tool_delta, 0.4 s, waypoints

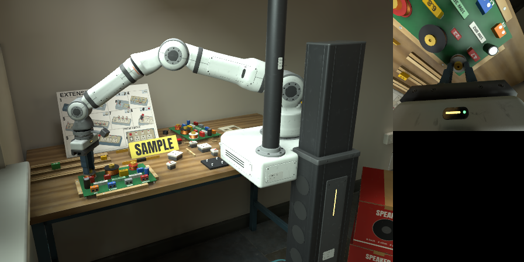R -404 494 1095, 1 100 0, -21 1 -98, 28. Base. Camera 544, -1 31 95, 100 2 0

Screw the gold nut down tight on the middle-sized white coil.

R500500499500500500472
